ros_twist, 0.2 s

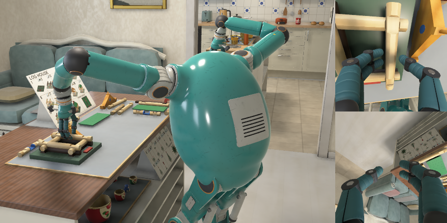R 405 -399 285, 27 -12 -95, 1 99 -12, 32, tips 0 -25 145, 12 24 147, -12 24 147. L 379 477 77, 9 -12 -99, 59 -79 15, 30, tips 0 24 145, 12 -23 147, -12 -23 147. Base. Camera -1129 1068 669, 77 -57 -30, -60 -80 -1

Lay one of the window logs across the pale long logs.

right_twist: {linear: {x: 0.000, y: 0.000, z: 0.000}, angular: {x: 0.00, y: 0.00, z: 0.00}}
right_gripper: {position: 0.032}
right_thumb: {thumb_x: 0.000, thumb_y: 0.000, thumb_z: 0.000}
right_index: {index_x: 0.000, index_y: 0.000, index_z: 0.000}
right_middle: {middle_x: 0.000, middle_y: 0.000, middle_z: 0.000}
left_twist: {linear: {x: 0.005, y: 0.013, z: 0.100}, angular: {x: 0.00, y: 0.00, z: 0.09}}
left_gripper: {position: 0.031}
left_thumb: {thumb_x: 0.000, thumb_y: 0.000, thumb_z: 0.000}
left_index: {index_x: 0.000, index_y: 0.000, index_z: 0.000}
left_middle: {middle_x: 0.000, middle_y: 0.000, middle_z: 0.000}
cmd_vel: {linear: {x: 0.000, y: 0.000}, angular: {z: 0.00}}
